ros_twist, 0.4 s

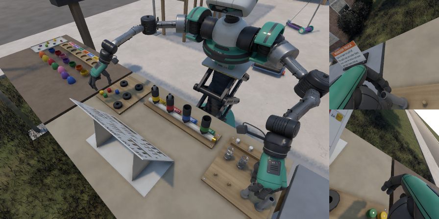R 690 -412 106, 0 -2 -100, 97 -22 0, 68, tips 15 6 124, 24 88 126, 6 89 125, -10 40 66, -21 39 60. L 669 453 120, 0 -1 -100, -90 -44 0, 11, tips 15 -33 124, 24 -57 126, 7 -60 125, -10 -40 63, -21 -39 57. Base. Camera 991 375 699, -48 -48 -73, -67 74 -3

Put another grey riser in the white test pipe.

right_twist: {linear: {x: 0.000, y: 0.000, z: 0.000}, angular: {x: 0.00, y: 0.00, z: 0.00}}
right_gripper: {position: 0.068}
right_thumb: {thumb_x: 0.000, thumb_y: 0.000, thumb_z: 0.000}
right_index: {index_x: 0.000, index_y: 0.000, index_z: 0.000}
right_middle: {middle_x: 0.000, middle_y: 0.000, middle_z: 0.000}
right_ring: {ring_x: 0.000, ring_y: 0.000, ring_z: 0.000}
right_little: {little_x: 0.000, little_y: 0.000, little_z: 0.000}
left_twist: {linear: {x: -0.040, y: -0.070, z: 0.129}, angular: {x: 0.00, y: 0.00, z: -0.13}}
left_gripper: {position: 0.000}
left_thumb: {thumb_x: 0.000, thumb_y: 0.004, thumb_z: 0.002}
left_index: {index_x: 0.000, index_y: 0.000, index_z: 0.000}
left_middle: {middle_x: 0.000, middle_y: -0.002, middle_z: 0.003}
left_ring: {ring_x: 0.000, ring_y: -0.002, ring_z: -0.001}
left_little: {little_x: -0.001, little_y: -0.003, little_z: -0.004}
cmd_vel: {linear: {x: 0.000, y: 0.000}, angular: {z: 0.000}}
